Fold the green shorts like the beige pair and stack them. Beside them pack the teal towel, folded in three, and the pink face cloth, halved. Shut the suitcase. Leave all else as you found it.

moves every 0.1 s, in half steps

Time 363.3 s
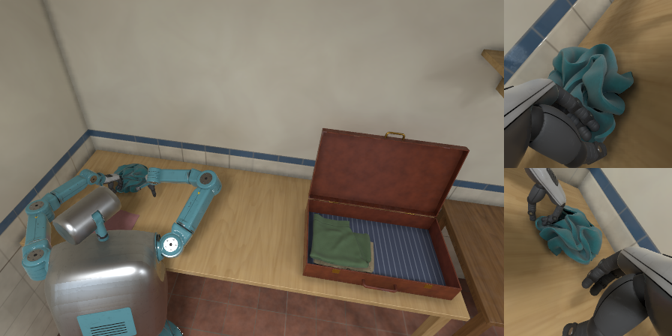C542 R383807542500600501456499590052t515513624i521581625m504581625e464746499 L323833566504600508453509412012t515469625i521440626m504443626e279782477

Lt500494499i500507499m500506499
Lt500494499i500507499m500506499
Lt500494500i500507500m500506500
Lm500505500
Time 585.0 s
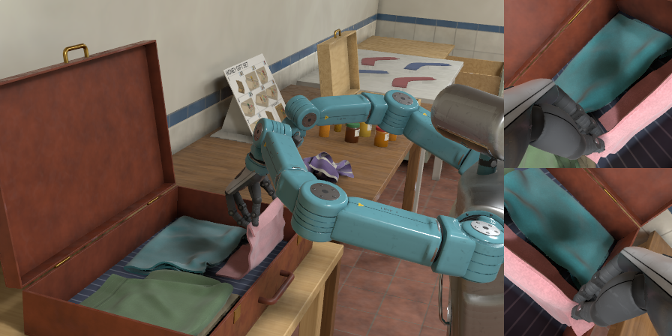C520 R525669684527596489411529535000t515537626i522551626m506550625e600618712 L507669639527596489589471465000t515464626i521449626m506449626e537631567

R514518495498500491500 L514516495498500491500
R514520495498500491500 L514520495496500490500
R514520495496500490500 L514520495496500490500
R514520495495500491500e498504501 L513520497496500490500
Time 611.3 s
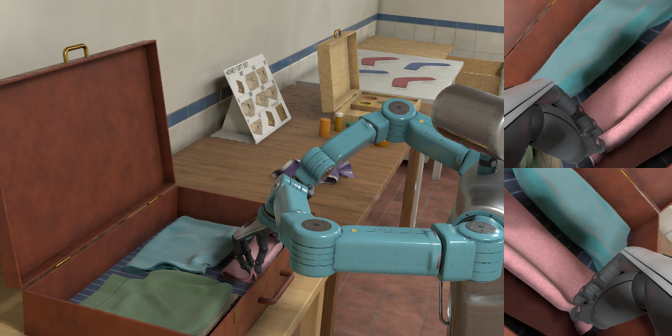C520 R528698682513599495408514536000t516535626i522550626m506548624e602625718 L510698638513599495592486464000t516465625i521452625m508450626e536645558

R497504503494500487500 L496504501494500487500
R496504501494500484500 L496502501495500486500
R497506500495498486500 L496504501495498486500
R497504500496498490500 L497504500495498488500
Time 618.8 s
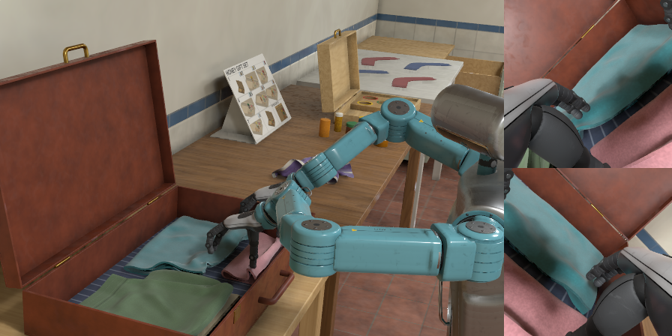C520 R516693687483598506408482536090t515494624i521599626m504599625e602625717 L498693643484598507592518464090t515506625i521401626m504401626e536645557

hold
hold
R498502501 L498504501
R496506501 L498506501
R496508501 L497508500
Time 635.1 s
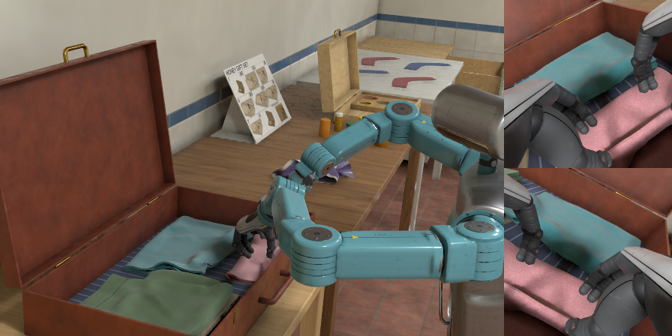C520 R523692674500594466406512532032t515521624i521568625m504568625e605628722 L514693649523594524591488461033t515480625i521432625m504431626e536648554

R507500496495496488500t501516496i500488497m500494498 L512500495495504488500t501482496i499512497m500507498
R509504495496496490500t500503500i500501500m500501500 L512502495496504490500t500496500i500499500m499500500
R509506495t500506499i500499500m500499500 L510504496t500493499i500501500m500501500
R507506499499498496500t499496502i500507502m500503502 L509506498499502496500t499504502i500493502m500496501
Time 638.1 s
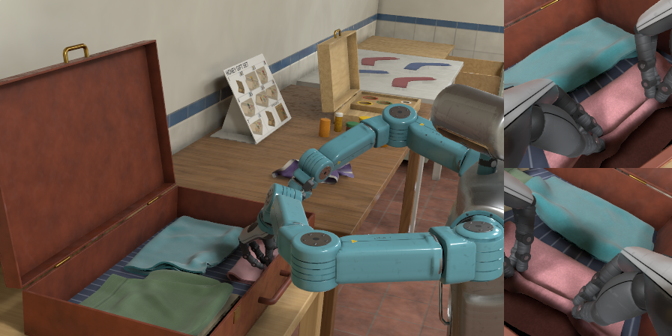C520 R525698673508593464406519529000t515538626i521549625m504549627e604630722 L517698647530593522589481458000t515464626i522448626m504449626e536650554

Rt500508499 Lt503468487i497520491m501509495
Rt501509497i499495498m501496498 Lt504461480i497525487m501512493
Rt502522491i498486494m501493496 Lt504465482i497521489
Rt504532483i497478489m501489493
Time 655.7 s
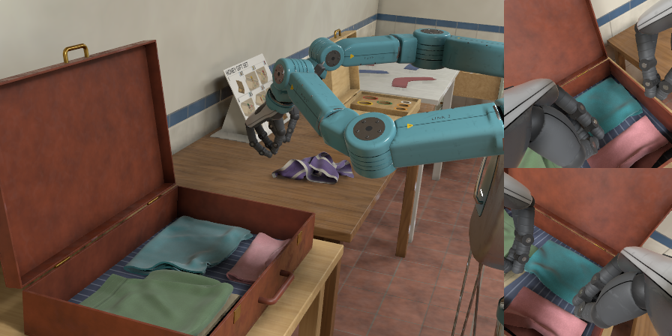C520 R525628673507593464407519530000t513540624i522548625m504550625e614575706 L517628647530593522589481458000t512458619i524456623m504451624e558597564

Lt504481492i496511494m501507496
Lt502492497i498502499m501505497
Lt502500500i501499501m501503498
Lt501507502i503494503m501501500
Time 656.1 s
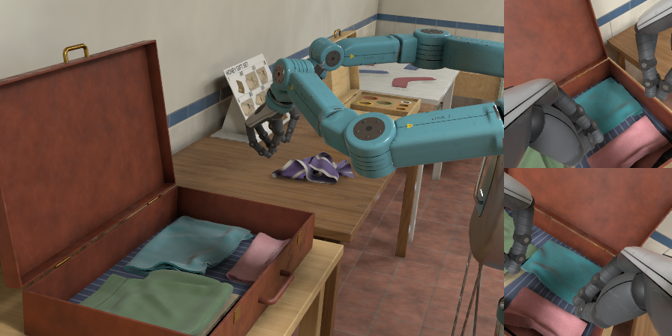C520 R525628673507593464407519530000t513540624i522548625m504550625e614575706 L517628647530593522589481458000t511454619i521457622m503450625e558597564

Lt501509502i502494502m501500500
Lt500508502
hold
Lt501501501i501497501m500501500
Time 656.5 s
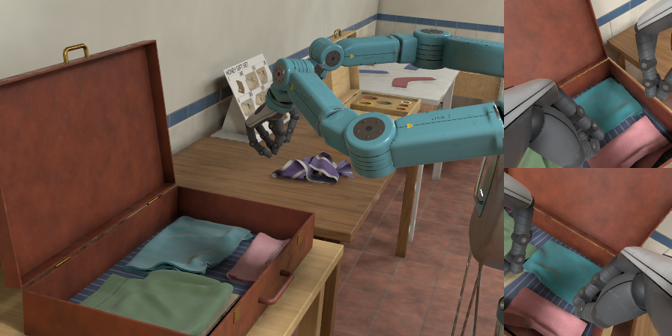C520 R525628673507593464407519530000t513540624i522548625m504550625e614575706 L517628647530593521589481458000t511462621i522455624m504449625e558597564

Lt502488496i500505498m500505498
Lt504476489i499512493m500509495
Lt504475488i498513493m501509495
Lt503485493i499509495m501506496
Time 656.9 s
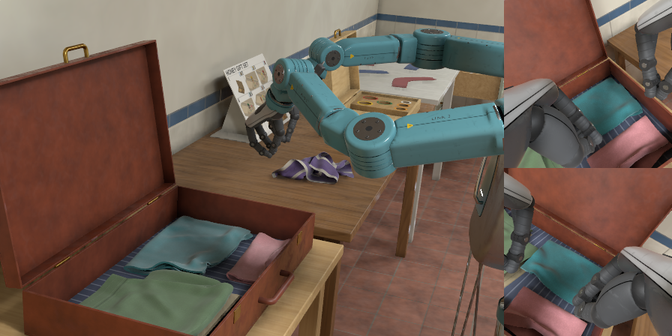C520 R525628673507593464407519530000t513540624i522548625m504550625e614575706 L517628647530593522589481458000t509457619i518458622m503451625e558597564

Lt504494498i504502500m501504498
Lt503502500i505496502m499502499
Lt502507502i505493502m500499500
Lt501507502i502494502
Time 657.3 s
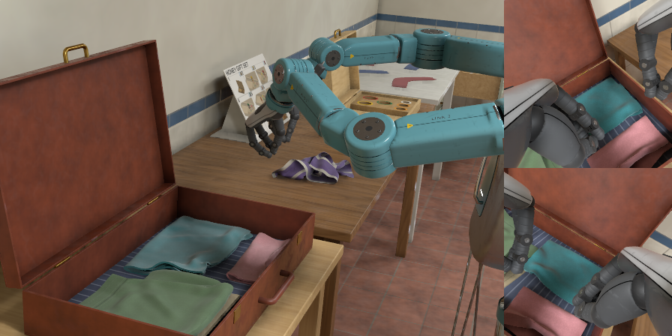C520 R525628673507593464407519530000t513540624i522548625m504550625e614575706 L517628647530593521589481458000t511459619i523454624m503450625e558597564

hold
Lt502494499i499504499m500503499
Lt503481493i497513494m501507496
Lt505473488i496518491m501510495
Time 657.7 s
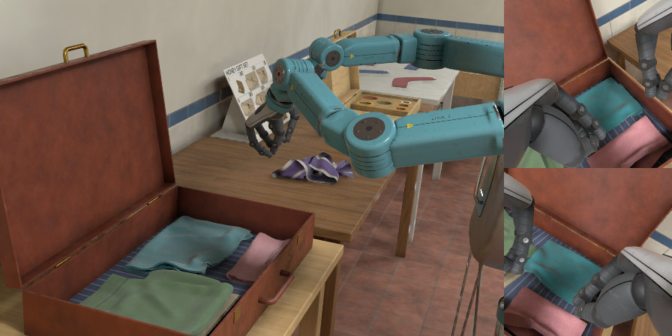C520 R525628673507593464407519530000t513540624i522548625m504550625e614575706 L517628647530593521589481458000t513456619i524457623m504451624e558597564

Lt504480491i496511494m501508496
Lt502490496i498503498m500506497
Lt502498499i502500500m500503498
Lt502505502i503495503m500501500
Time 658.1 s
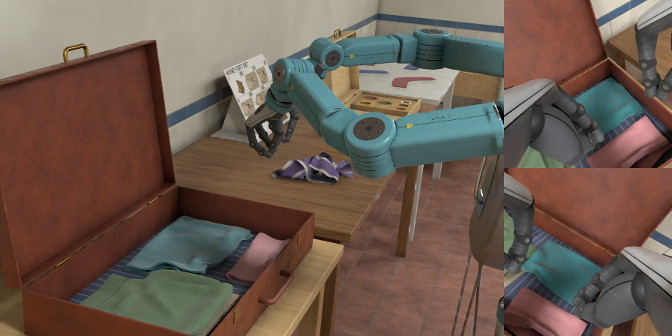C520 R525628673507593464407519530000t513540624i522548625m504550625e614575706 L517628647530593521589481458000t511455619i522457623m503450625e558597564

Lt501509502i502493503m501500500
hold
hold
Lt501497499i499502499m500502499
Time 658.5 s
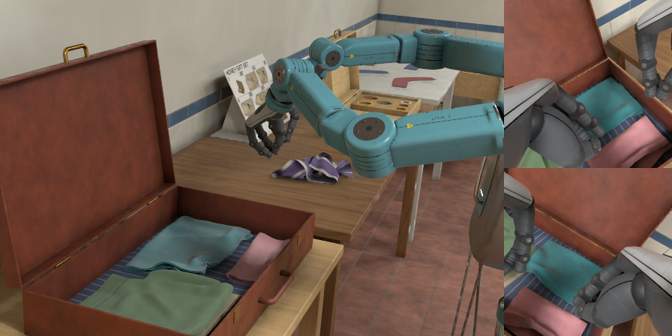C520 R525628673507593464407519530000t513540624i522548625m504550625e614575706 L517628647530593521589481458000t512463621i523451625m504450625e558597564

Lt503483494i498511495m500506497
Lt505473488i497518491m501509495
Lt504479491i497514493
Lt502490496i498506497m501505498
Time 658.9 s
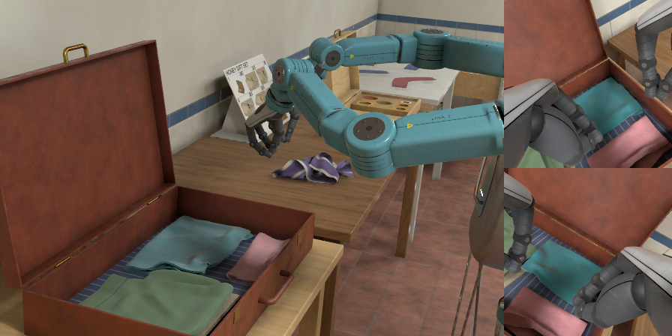C520 R525628673507593464407519530000t513540624i522548625m504550625e614575706 L517628647530593522589481458000t511455619i519456623m503451625e558597564

Lt503498499i502502499m501503499
Lt502505501i503496502m500501500
Lt500509502i501494502m500499500
Li501495502
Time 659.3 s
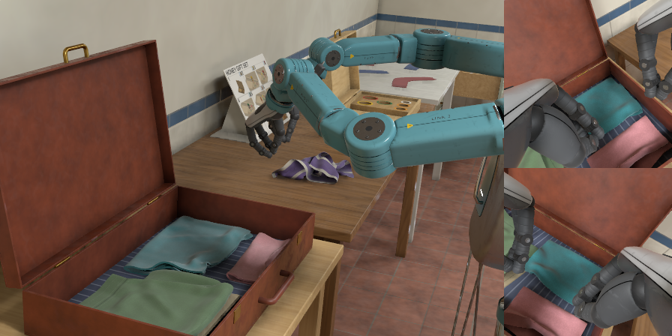C520 R525628673507593464407519530000t513540624i522548625m504550625e614575706 L517628647530593521589481458000t512458620i523453624m503450625e558597564

hold
Lt501497499i499503499m500502499
R501500502t500501499i501506501m500502500 L500496497500500503500t502494499
R507500505501500502500t500486502i502518504m500510502 L496490490500498506500t502501501i499496501m500494501
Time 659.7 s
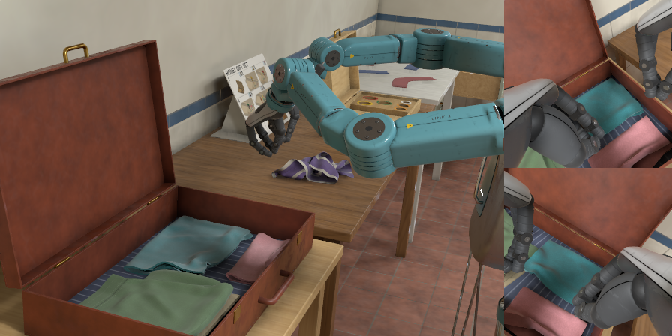C520 R526628673507593464406519530000t513540624i522550625m504551625e614575706 L517627647529593521589482458000t513460621i523452625m503451625e558597564

R512502511505500503500t500466502i502537504m500535503 L491480478500498506500t501513502i501483502m500483501
R518502514507500505500t501460500i501544501m500536501 L487468467499496508500t501518502i500477501m501480501
R523502517507502505500i499531497 L483460456499496514500t500514502
R530502525508502506500i498512497m501515497 L479452446499496517500i499490499m500492500
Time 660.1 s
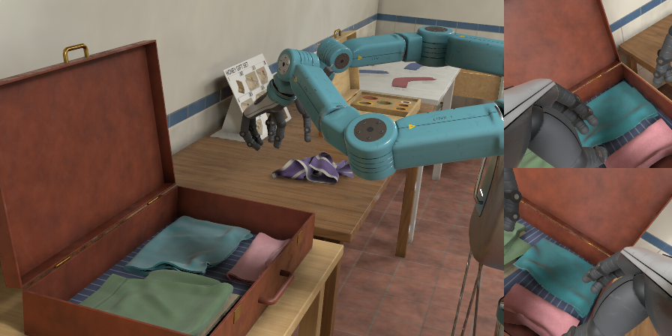C520 R530628677504595469406514532075t514501625i523593627m504588627e618574711 L513620639520596522591490461031t514477623i523430626m504431626e557595558

R532502528511502506500i498505497 L475444442497494518500m500497500
R532502528511502506500i499502499m500505499 L476442439497494518500t501501501i499499500
R532504528511502506500t501500500 L477444440497494518500t501500501i499500500
R534504526511502506500 L476444439499494520500
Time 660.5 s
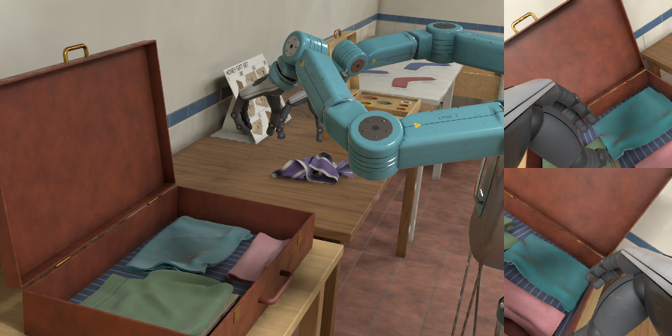C520 R536629682499597476406507534082t514498624i522596626m504594625e625572718 L508609628507597521594501465035t514478624i522428626m504429626e556591547

R534504526511502506500t501501500i499499500 L476444439499494520500
R534504529511502506500 L476444439497494518500
R534502529511502506500t500501500 L477444440497494518500
R532502528511502506500 L477444440499496520500
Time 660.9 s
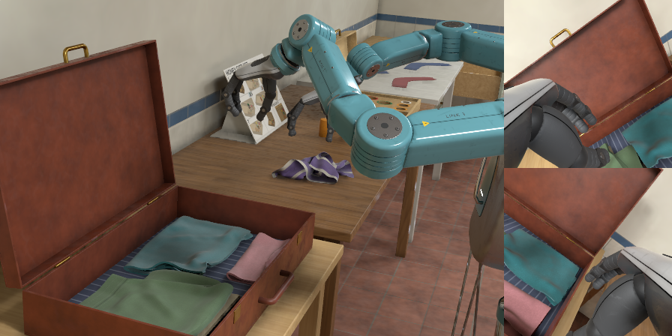C520 R544629689492599485407498535080t515499624i521594626m504594625e632572724 L502596613490598520594516469034t515478625i521428626m504429626e556587538

R532504528511502506500 L477446440499496520500
R534506526511502506500 L476444439497494518500e507474459
R534504526511502506500 L474444440497494518500
R532504528511504506500 L475444442499494520500
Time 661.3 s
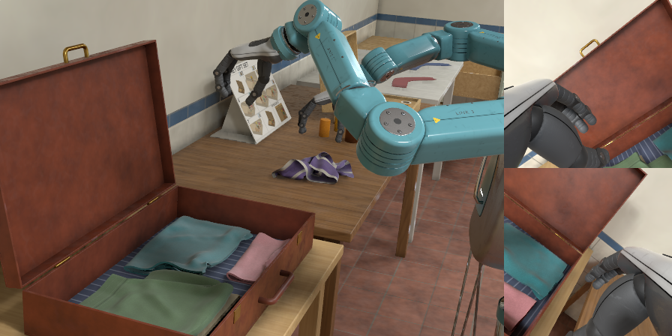C520 R551630695487599493407490537080t515499624i521594626m504594625e640572729 L496584600476595518592529473034t515478625i521428626m504429626e558583529

R532506528511504506500 L477446440499494520500
R534506526511502506500 L476446439499494520500
R534504526511502506500 L476444439499494520500
R532504528512502508500 L477444440497494518500
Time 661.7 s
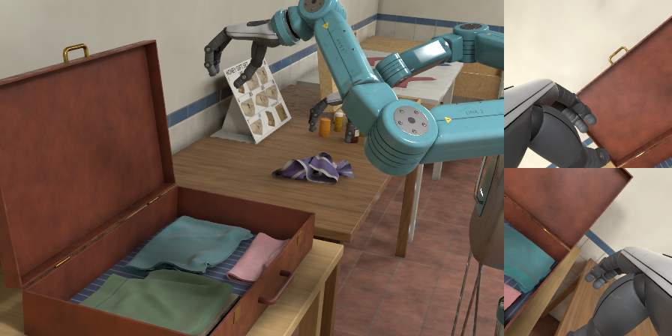C520 R558631701482598502409482538080t515499624i521594626m504594625e647574732 L490572587461591516588542476034t515478625i521428626m504429626e560580522

R531504526511502506500 L477448443497494518500
R527504524510502505500 L479456449499494517500
R523504520507502505500 L483464459499496514500
R518502514505500503500 L488472471498498510500
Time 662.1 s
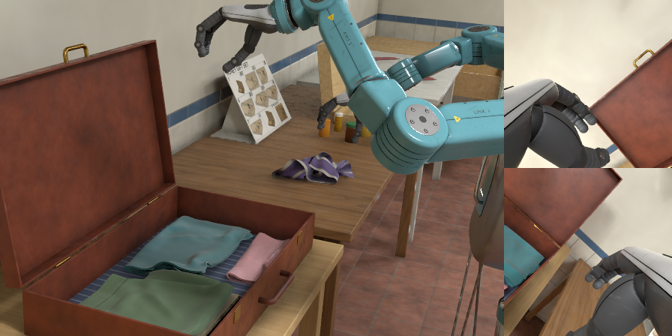C520 R562632706478597508410476537080t515499624i521594626m504594625e654575735 L486563577452586514584550479034t515478625i521428626m504429626e562578517

R511502509504500502500 L493480480498498507500
L496490490
R501500502
hold
hold
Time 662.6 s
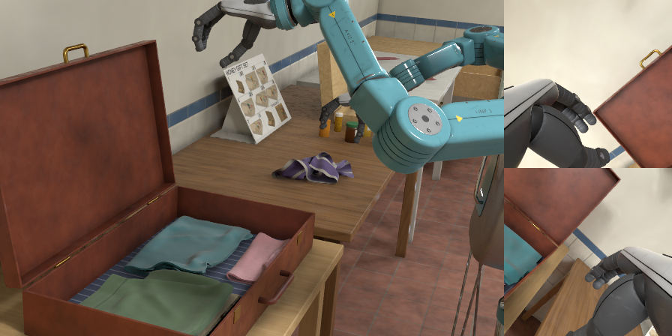C520 R564632707477597510410475537080t515499624i521594626m504594625e656575735 L485560574449585512582553479034t515478625i521428626m504429626e563577516

B502500499
B511501493
B524503484
B537504475
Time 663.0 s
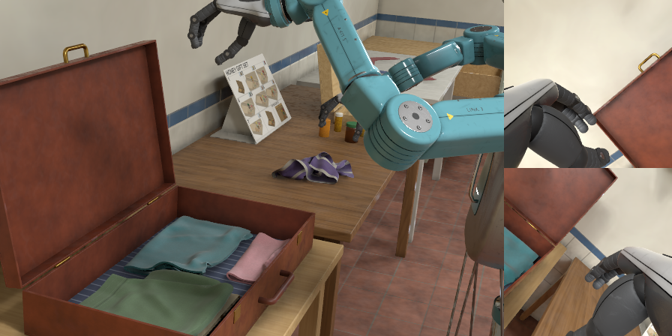C520 R563631711477597510411475539080t515499624i521594626m504594625e654575737 L481560580449585514582553477034t515478625i521428626m504429626e556577520

B548505468
B556505463
B559505461
B558504461
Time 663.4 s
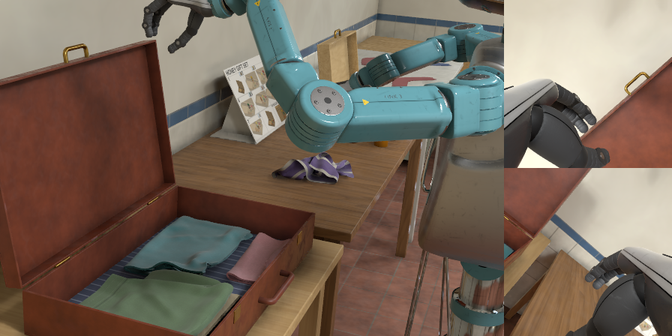C520 R552632729478597513416475548080t515499624i521594626m504594625e646575744 L456560607451585519579553468034t515478625i521428626m504429626e525577539

B554504464
B546504469
B535503476
L505498496 B522502485
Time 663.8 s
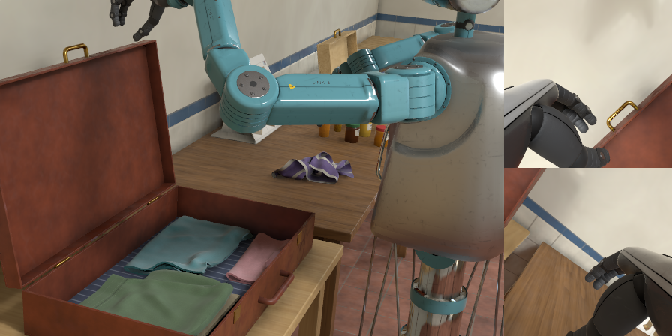C520 R544632745480597514421475556080t515499624i521594626m504594625e640575752 L438561633453585523576552461034t515478625i521428626m504429626e500577560

hold
hold
hold
hold
